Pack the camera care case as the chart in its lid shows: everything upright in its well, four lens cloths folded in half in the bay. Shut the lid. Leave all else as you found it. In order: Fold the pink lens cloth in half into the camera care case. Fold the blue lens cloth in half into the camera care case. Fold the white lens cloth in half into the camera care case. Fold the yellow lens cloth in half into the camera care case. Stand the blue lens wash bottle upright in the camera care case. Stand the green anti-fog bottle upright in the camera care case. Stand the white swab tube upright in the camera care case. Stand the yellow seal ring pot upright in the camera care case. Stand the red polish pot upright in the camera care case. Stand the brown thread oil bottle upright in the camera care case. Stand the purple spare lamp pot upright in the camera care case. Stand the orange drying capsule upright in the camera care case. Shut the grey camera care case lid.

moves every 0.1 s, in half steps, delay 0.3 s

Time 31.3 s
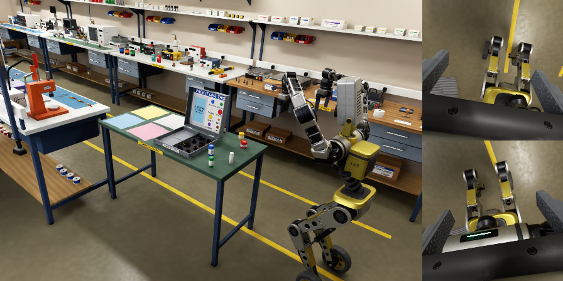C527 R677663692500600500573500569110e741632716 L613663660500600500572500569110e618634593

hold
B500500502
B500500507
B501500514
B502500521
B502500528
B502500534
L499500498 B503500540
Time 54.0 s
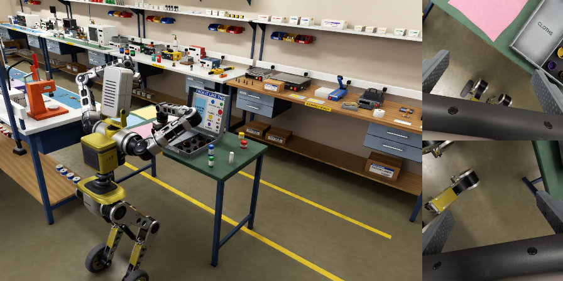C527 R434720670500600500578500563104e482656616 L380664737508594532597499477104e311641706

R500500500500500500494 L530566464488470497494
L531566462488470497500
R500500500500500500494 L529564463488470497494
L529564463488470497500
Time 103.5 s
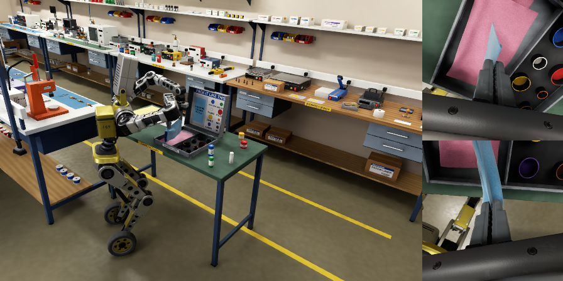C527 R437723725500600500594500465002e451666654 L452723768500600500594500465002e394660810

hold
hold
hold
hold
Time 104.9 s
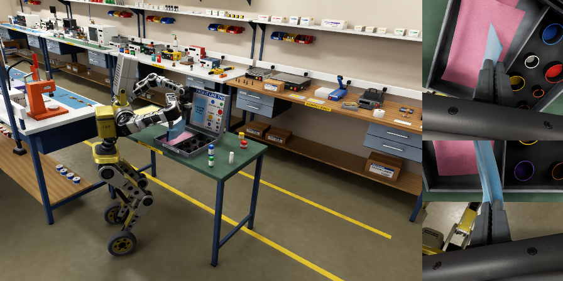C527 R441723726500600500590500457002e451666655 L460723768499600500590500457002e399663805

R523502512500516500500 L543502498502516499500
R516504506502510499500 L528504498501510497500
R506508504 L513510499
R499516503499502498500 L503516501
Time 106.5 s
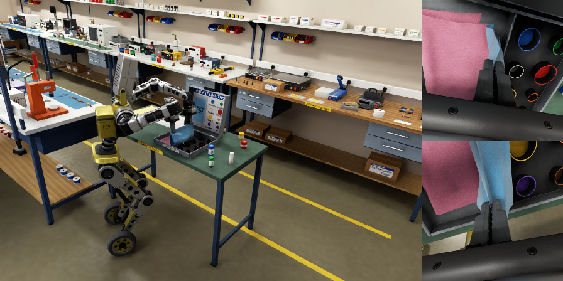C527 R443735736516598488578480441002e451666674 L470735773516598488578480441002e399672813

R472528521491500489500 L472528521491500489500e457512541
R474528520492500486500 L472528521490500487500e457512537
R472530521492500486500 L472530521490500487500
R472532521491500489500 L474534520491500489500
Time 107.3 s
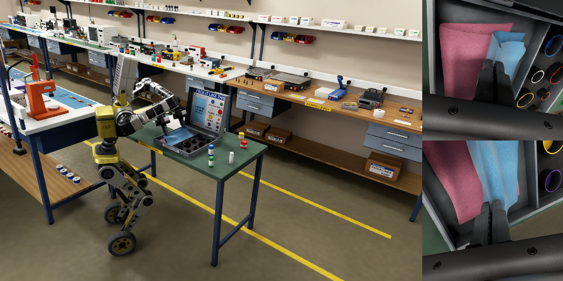C527 R430747745534590474572457445002e443668702 L458747782534590474572457445002e380679833

R495508504 L495508504
R498502501
L500500500
hold
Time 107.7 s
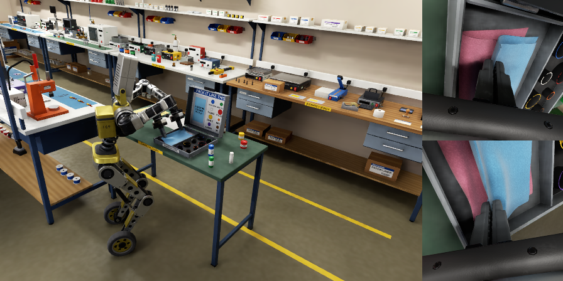C527 R426753748539587470569450447002e438671711 L454753785540587470569450448002e373683837

hold
R497500503 L497500503
R492500506 L493500508
R490500507 L491500509
R492500506500500500510 L492500506500500500510
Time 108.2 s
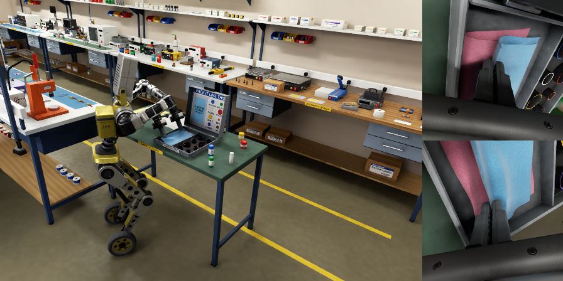C527 R426753748540587470569450447002e438671711 L454753785540587470569450448002e373683837

R495500502500500500507 L495500504500500500507
hold
R500500500500500500497
hold
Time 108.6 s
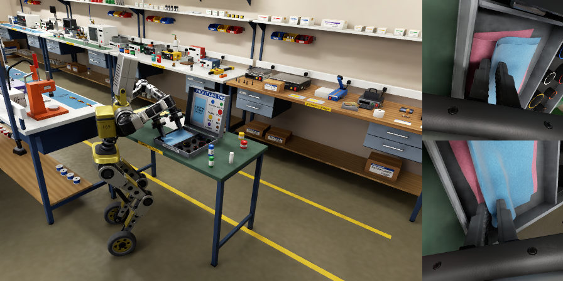C527 R424753750540587470569450447012e437672713 L452753787540587470569450448012e371683838

R501500502500500500506
hold
hold
R499500498500500500512 L500500500500500500511
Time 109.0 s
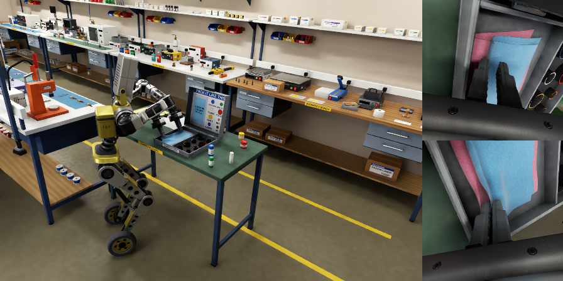C527 R424753750540587470569450447002e437672713 L452753787540587470569450448008e371684838

hold
hold
hold
R501498502
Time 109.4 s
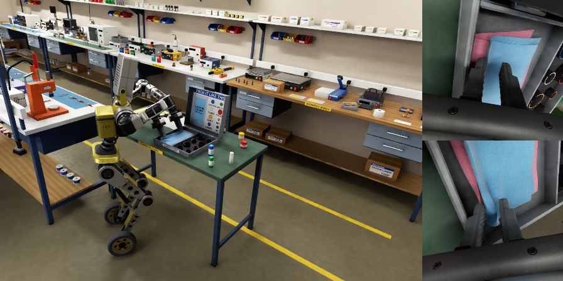C527 R424753750540587469569450448019e437672713 L452753787540587470569450448020e371684838

R495492504 L495494504
R490486507500500500504 L490484507500500500503
R483474512 L483472512
R480462514500500500504 L482462513
R483458512 L483460512
R492460506500498500503 L490460507500500500506
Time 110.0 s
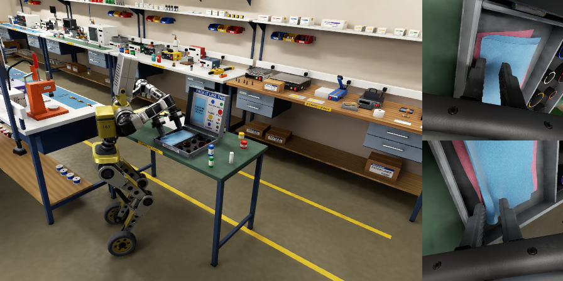C527 R423751751540587470569450447020e436671713 L451751788540587470569450448022e369683839

R499462498503496503500 L494462501503496503500
R504462489506492508505 L495462498506492508504e505468491
R509462481508488512500 L493460494508488514500
R512462477509484516505 L490460492512484517505
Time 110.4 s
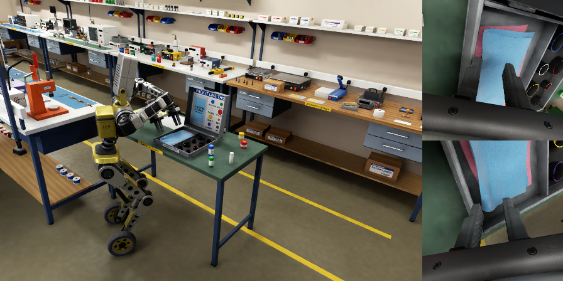C527 R420744753540587470569450447027e434667714 L448744790540587470569450448029e364681840

R514460474511482519500 L486460489514480520500
R515460471513480523506e538488415 L485460487513480523506
R517460470513478525500 L487460486511478524500
R517462470512476526504 L484462485512476526504
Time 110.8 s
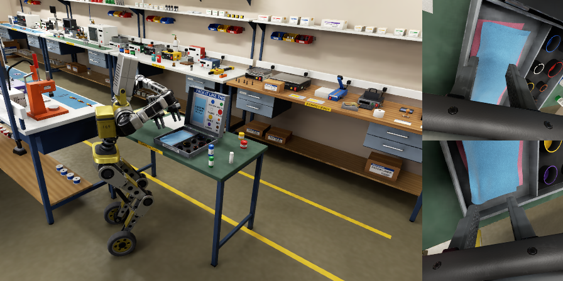C527 R421734750535591478577459451037e440663703 L446734789534591479577459451038e366674838

R517466470509478525500 L484464485512478526500
R516470473508480523503 L484468485509480525503
R514474478505480522500 L487474486505482522500
R513478481505484520500 L488480488506484517500
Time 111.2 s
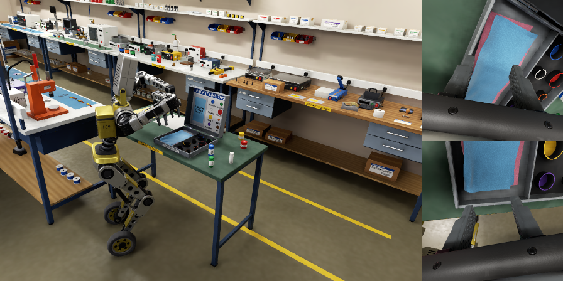C527 R425726743520598492590479463047e448662684 L442726786520598492590479463048e372664831

R509484487502490514500 L491486491504488514500
R505492491501494508500 L495490494502492510500e509486485
R503496497
R502498499500498500500
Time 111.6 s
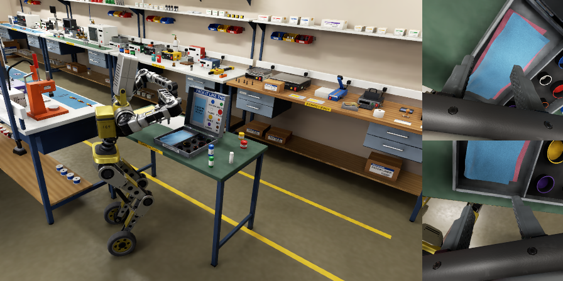C527 R428720739506600499597494474050e452667671 L440720783506600498596494474051e378659825

hold
L500500500
hold
B499500504
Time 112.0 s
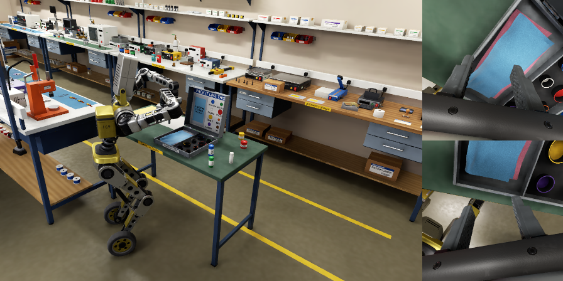C527 R429718737500600500598500479050e452668669 L439718782500600500598500479051e379657822

B498500511
B497500520
B495500527
L498500501 B494500535
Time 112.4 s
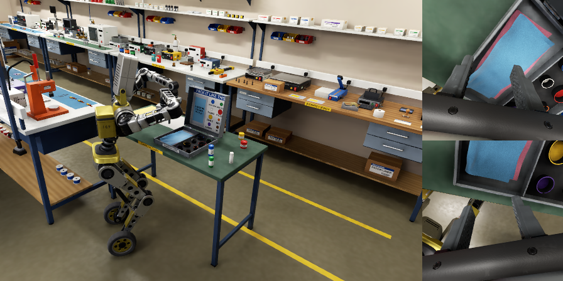C527 R429718737500600500598500479050e453668669 L438719782500600500598500479051e379657822

R498500501 B493500542
B492499549
B490499555
L498500501 B489499561
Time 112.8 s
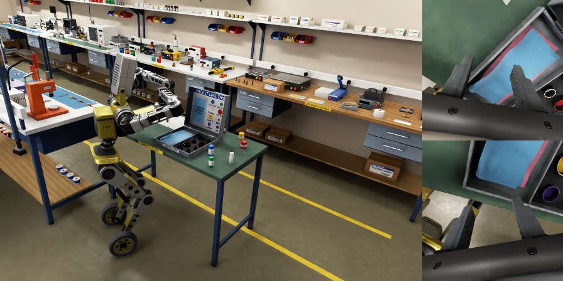C527 R425718742500600500599500487050e454668677 L431719788500600500599500487051e368657824

B488500566
B488500570
B487499574
B487499578
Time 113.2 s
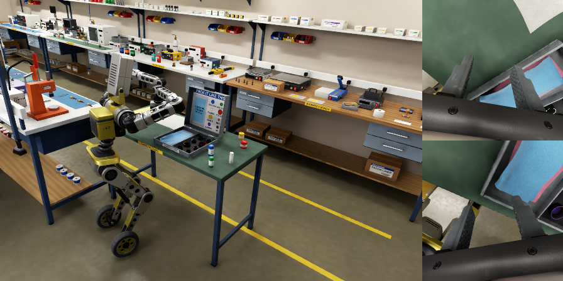C527 R414719754500600500600500506050e455668692 L411719800500600500600500506051e346657823

B486499580
R498500501 B486499582
B485499583
B486499583
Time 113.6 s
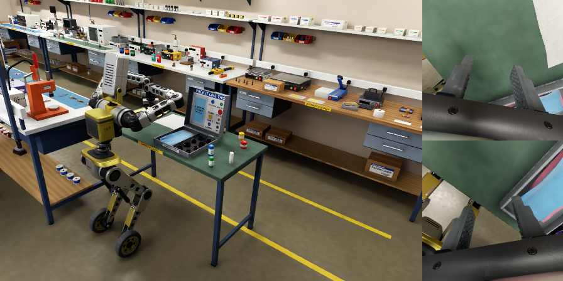C527 R398719764500600500596500529050e452668713 L385719809500600500596500528051e317657817

B486499582
B486499580
B486499578
B487499576
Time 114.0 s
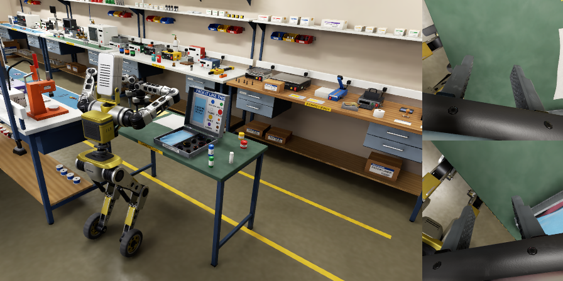C527 R381719771500600500587500549050e444668736 L358719811500600500587500549051e287657802

B488499572
B488499567
B489499562
B490499557
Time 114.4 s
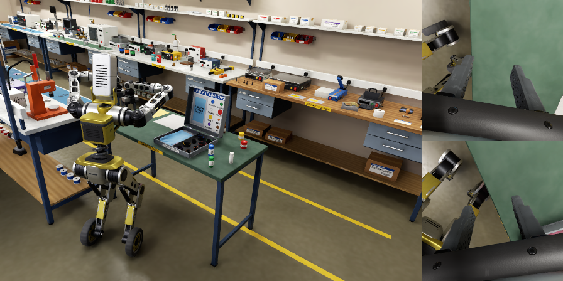C527 R359719774500600500571500570050e431668754 L326719806500600500571500570051e262657781

B491500551
B492500544
B494500536
R503500501 L503500501 B495500529
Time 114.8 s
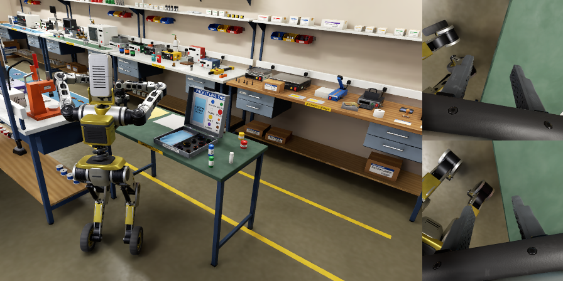C527 R344719772500600500557500582050e417668767 L306719798500600500557500582051e247657761

B496500522
B498500514
hold
L501500502 B507500501
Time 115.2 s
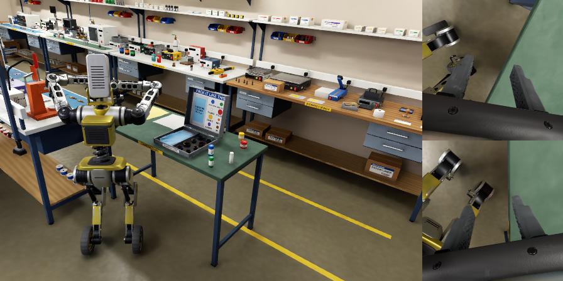C527 R335719770500600500548500588050e408668773 L295719792500600500548500588051e240657747

B521500500
B537500500
B549500500
B555500500
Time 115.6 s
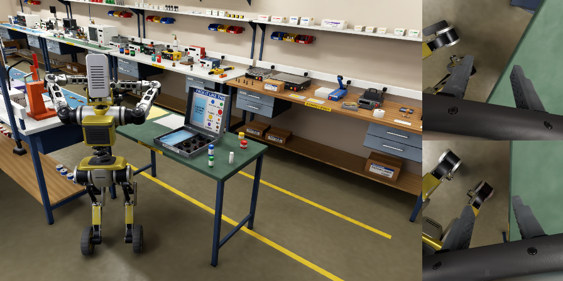C527 R334718771500600501547499588050e406668775 L293718792500600501547500588051e238657745

B555500500
B551500500
B541500500
B528500500
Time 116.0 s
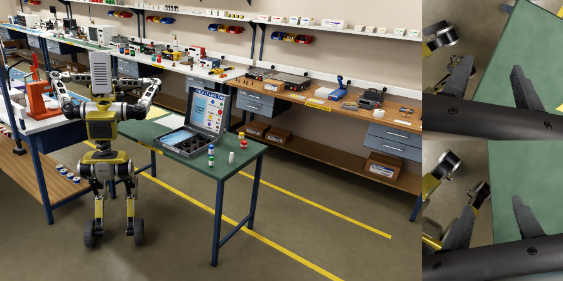C527 R332719793500600500547500588050e404668794 L291718814500600500547500588051e236657765

B512500500
B502500495
B500500485
R502500499 B504500473
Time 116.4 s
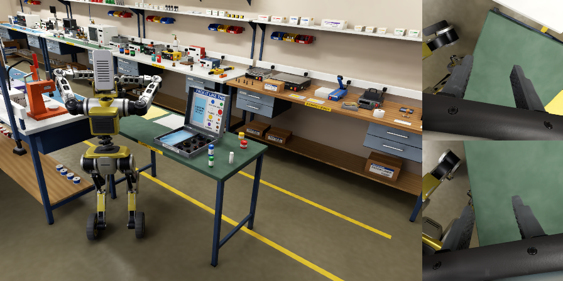C527 R330719809500600500547500588050e402668812 L289719831500600500547500588051e234657783

L502502504 B507500461
B509499451
R502500499 L502500499 B511499442
B512499435
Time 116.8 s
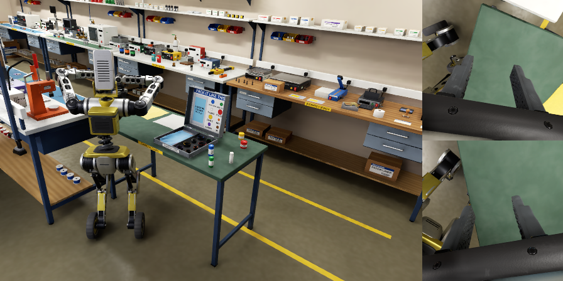C527 R335719809500600500552500586050e406668811 L295718833500600500552500586051e237657788

L503500501 B513500429
B513500425
B513499423
B513499423
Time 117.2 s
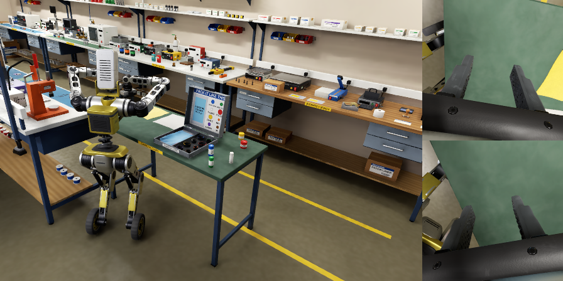C527 R348719812500600500564500576050e419668801 L312719842500600500564500576051e249657808

R502500499500502500500 B513499424
B513499428
B512499434
B510499441
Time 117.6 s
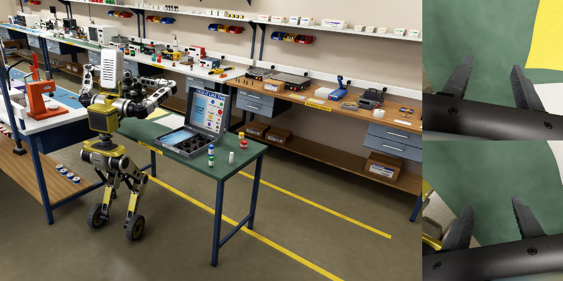C527 R369719811500600500582500557050e434668785 L343718849500600500582500557051e270657831

B508500449
B507500459
R498498501 L498500501 B505500470
L498500501 B503500482
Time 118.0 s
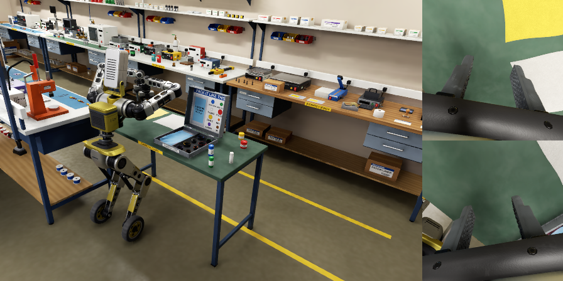C527 R385719807500600500592500539050e443668768 L366719850500600500592500540051e292657846

R498500501500498500500
L496500502
L498500501
hold
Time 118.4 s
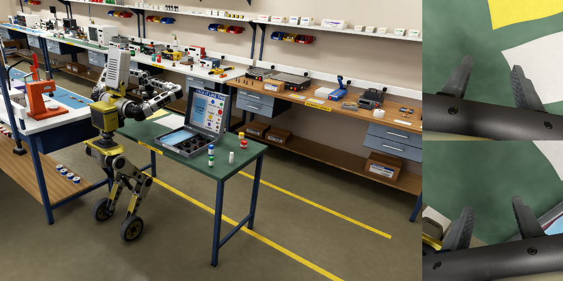C527 R391718805500600500595500532050e446668759 L376718848500600500594500533051e304657852

R500500500
hold
hold
R508502503500498500500 L505502502500498500500
R517506508497496499500 L509506505497496499500
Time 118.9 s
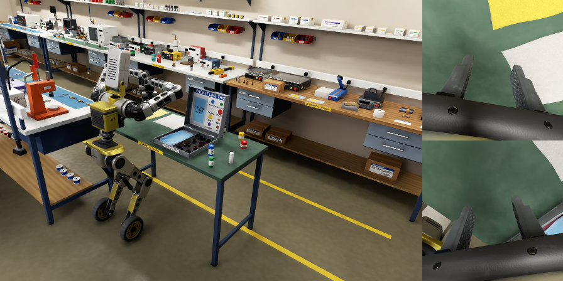C527 R390719805500600500594500533050e446668759 L375718848500600500594500533051e303657852

R531510515496492500500 L518512510496492500500
R543514522495488498500 L525514513495488498500
R558518526494484496500 L533518516495484498500
R565522532494480496500 L539522518494480496500
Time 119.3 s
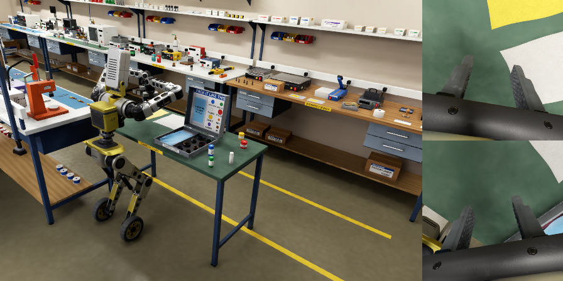C527 R393719806500600499594500535050e447669759 L377719849500600499594500535051e304658852

R574526537493478494500 L544526520493478494500
R580528541493476494500 L547530521491476495500
R583532543491476495500e499518512 L549532522491476495500
R584534545490476493500e494514516 L554534522493476494500
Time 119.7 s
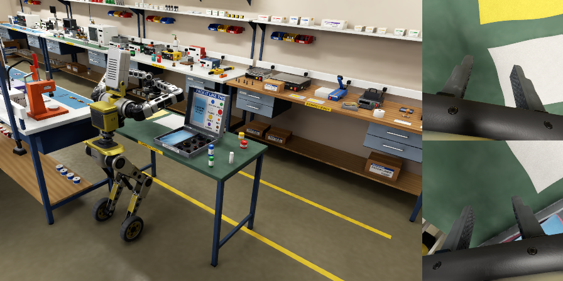C527 R406724812503600495588500547050e449673759 L384724853503600495588500547051e310661853

R582534546492474493500e490516522 L553536520492474493500
R581538547494474492500 L552538518492474493500
R578538546494476492500 L550538519494476492500
R570538543495478494500 L549538515497480493500
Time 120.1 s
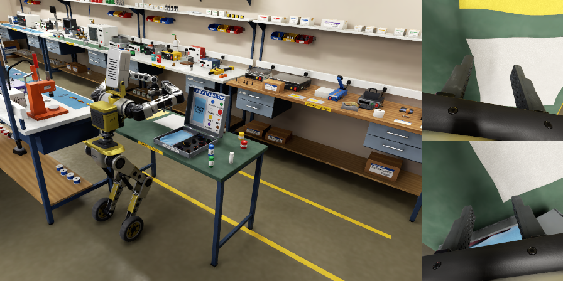C527 R424731822508599489578501562050e449678761 L395731857508599489578501562051e319666854

R561538538497482493500 L542538514497482493500
R552540533497484493500 L536538512496484495500e530526493
R538538527498486495500 L528538509496488495500e526522495
R529538520500490496500 L522538505498490496500
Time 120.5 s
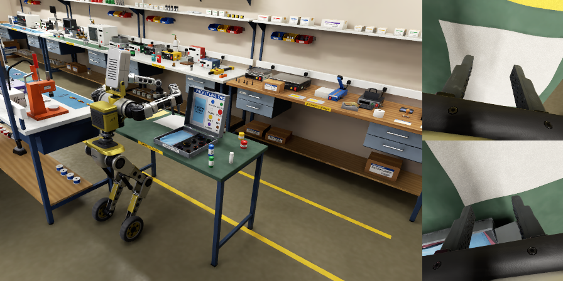C527 R440739831514598486566501575050e446683767 L406739861515598486566500575051e327674854

R517538512501494497500 L512538503
R505542506 L504542500
R499546503 L501544502
R500546500 L498546501
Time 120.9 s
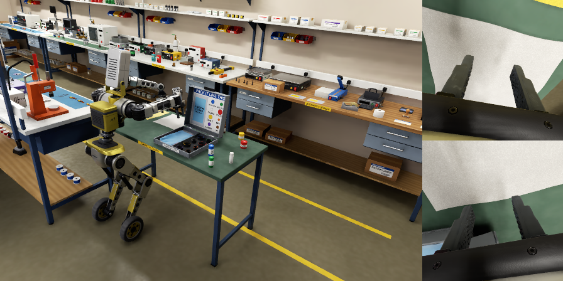C527 R448747836519597485559500580050e442688772 L412747863519597485559500580051e333679853

R500540500e498512501 L500542500
R500532500 L500532500
R498522501 L500522500
R500514500 L500514500
